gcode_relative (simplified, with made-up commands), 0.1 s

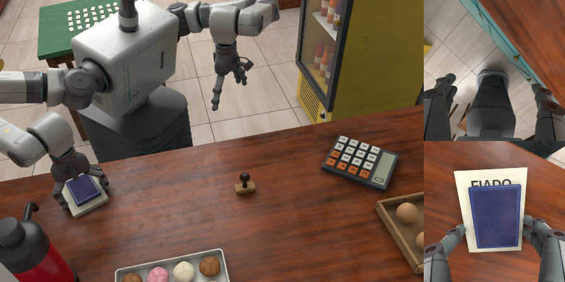R 320 -480 16, 0 1 -100, 36 93 1, 94, tips 0 -57 146, 12 55 147, -12 54 147. L 490 -3 108, 0 0 -100, 0 -100 0, 126, tips 0 75 145, 12 -74 147, -12 -74 147. Camera 1016 -754 791, -46 56 -69, 82 57 -8

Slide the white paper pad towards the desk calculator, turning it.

T1 G91 G1 X3.9 Y6.6 Z0.0 A0.1 B0.0 C4.3 S79.6
